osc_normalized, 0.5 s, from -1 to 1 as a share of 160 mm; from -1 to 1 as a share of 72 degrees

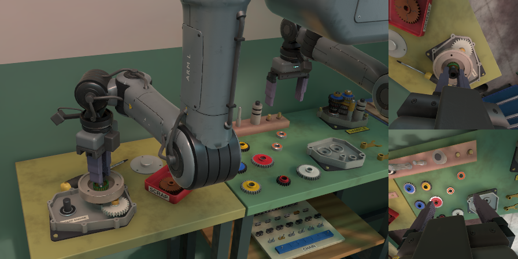R 428 -221 156, 0 0 -100, 0 -100 0, 94. L 319 350 101, 0 0 -100, -70 71 0, 23. Base. Camera -480 511 682, 78 -38 -50, -41 -91 5

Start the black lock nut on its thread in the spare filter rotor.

[0.000, 0.000, 0.000, 0.000, 0.000, 0.000, -1.00, -0.005, 0.000, -0.060, 0.000, -0.001, 0.231, 0.99, 0.000, 0.000, 0.000]
